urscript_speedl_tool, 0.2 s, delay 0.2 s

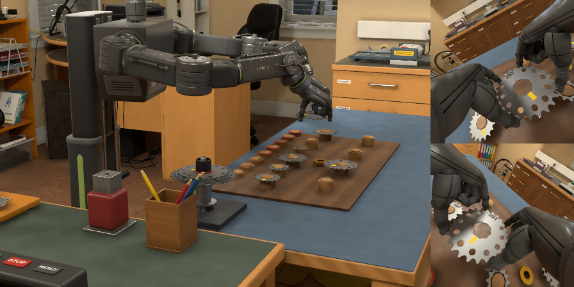R 290 441 1922, 1 96 29, 100 0 -3, 50, tips 11 -3 105, 12 81 105, 5 37 61, -8 33 54, -17 33 49. L 303 440 1993, -9 96 -28, -95 0 32, 51, tips 11 4 104, 13 -82 105, 5 -37 62, -8 -33 55, -18 -33 50. Base. Camera 557, 0 26 97, 100 1 0

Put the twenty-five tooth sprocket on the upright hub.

speedl(in_tool([0.004, 0.019, -0.081, 0.20, 0.04, -0.64]), a=5) # right
rq_move(144) # right
set_thumb([0.000, 0.000, 0.000]) # right
set_index([0.000, 0.000, 0.000]) # right
set_middle([0.000, 0.000, -0.005]) # right
set_ring([-0.002, 0.002, -0.005]) # right
set_little([0.000, 0.000, 0.000]) # right
speedl(in_tool([0.046, 0.020, -0.068, 0.19, 0.01, -0.64]), a=5) # left
rq_move(143) # left
set_thumb([0.002, -0.006, 0.002]) # left
set_index([0.000, 0.000, 0.000]) # left
set_middle([0.000, 0.000, 0.000]) # left
set_ring([0.000, 0.000, 0.000]) # left
set_little([0.000, 0.000, 0.000]) # left
set_base([0.000, 0.000, 0.00])
